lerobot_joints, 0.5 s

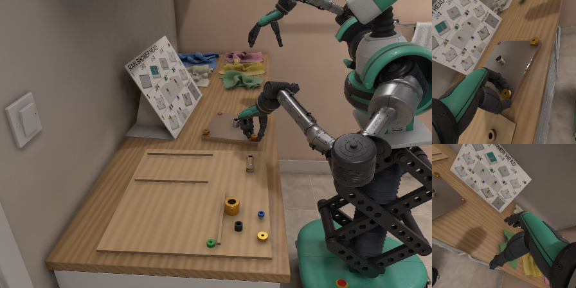R joints 75 99 -35 131 -88 81 -143, 399 -327 239, 0 0 -100, 100 0 0, 96, tips 15 -12 123, 21 106 124, 4 106 125, -13 107 122, -28 104 102. L joints 62 55 -59 128 61 -67 22, 437 78 36, -1 0 -100, -71 71 1, 24, tips 15 -28 124, 24 -68 126, 5 -66 125, -10 -41 58, -22 -40 53. Torso joints 211. Base. Camera 446 1185 625, 10 -87 -49, -100 -10 -3
{"right_j1.pos": 75.0, "right_j2.pos": 98.8, "right_j3.pos": -34.7, "right_j4.pos": 131.3, "right_j5.pos": -87.9, "right_j6.pos": 80.6, "right_j7.pos": -143.3, "right_grip.pos": 100, "right_thumb_x.pos": 15.0, "right_thumb_y.pos": -12.0, "right_thumb_z.pos": 123.1, "right_index_x.pos": 21.1, "right_index_y.pos": 105.7, "right_index_z.pos": 124.2, "right_middle_x.pos": 4.0, "right_middle_y.pos": 106.3, "right_middle_z.pos": 125.3, "right_ring_x.pos": -12.5, "right_ring_y.pos": 106.7, "right_ring_z.pos": 121.6, "right_little_x.pos": -28.1, "right_little_y.pos": 104.4, "right_little_z.pos": 102.2, "left_j1.pos": 62.3, "left_j2.pos": 54.7, "left_j3.pos": -59.0, "left_j4.pos": 127.6, "left_j5.pos": 60.7, "left_j6.pos": -67.3, "left_j7.pos": 21.9, "left_grip.pos": 25, "left_thumb_x.pos": 14.9, "left_thumb_y.pos": -28.3, "left_thumb_z.pos": 124.2, "left_index_x.pos": 24.0, "left_index_y.pos": -68.0, "left_index_z.pos": 125.5, "left_middle_x.pos": 5.5, "left_middle_y.pos": -66.1, "left_middle_z.pos": 124.9, "left_ring_x.pos": -9.5, "left_ring_y.pos": -41.0, "left_ring_z.pos": 57.6, "left_little_x.pos": -21.7, "left_little_y.pos": -40.3, "left_little_z.pos": 52.5, "t1.pos": 210.6, "forward.pos": 0.0, "left.pos": 0.0, "turn_left.pos": 0.0}

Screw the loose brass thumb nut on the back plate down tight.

{"right_j1.pos": 74.9, "right_j2.pos": 98.8, "right_j3.pos": -34.8, "right_j4.pos": 131.4, "right_j5.pos": -88.0, "right_j6.pos": 80.4, "right_j7.pos": -143.3, "right_grip.pos": 100, "right_thumb_x.pos": 14.9, "right_thumb_y.pos": -12.0, "right_thumb_z.pos": 123.1, "right_index_x.pos": 21.1, "right_index_y.pos": 105.6, "right_index_z.pos": 124.3, "right_middle_x.pos": 3.9, "right_middle_y.pos": 106.3, "right_middle_z.pos": 125.3, "right_ring_x.pos": -12.6, "right_ring_y.pos": 106.7, "right_ring_z.pos": 121.6, "right_little_x.pos": -28.2, "right_little_y.pos": 104.3, "right_little_z.pos": 102.2, "left_j1.pos": 62.3, "left_j2.pos": 37.9, "left_j3.pos": -64.1, "left_j4.pos": 130.2, "left_j5.pos": 29.2, "left_j6.pos": -106.7, "left_j7.pos": 81.6, "left_grip.pos": 14, "left_thumb_x.pos": 15.3, "left_thumb_y.pos": -32.6, "left_thumb_z.pos": 123.2, "left_index_x.pos": 23.6, "left_index_y.pos": -63.6, "left_index_z.pos": 125.0, "left_middle_x.pos": 6.2, "left_middle_y.pos": -64.0, "left_middle_z.pos": 124.4, "left_ring_x.pos": -10.5, "left_ring_y.pos": -40.2, "left_ring_z.pos": 65.5, "left_little_x.pos": -20.8, "left_little_y.pos": -39.0, "left_little_z.pos": 59.3, "t1.pos": 211.3, "forward.pos": 0.1, "left.pos": -0.1, "turn_left.pos": 0.0}
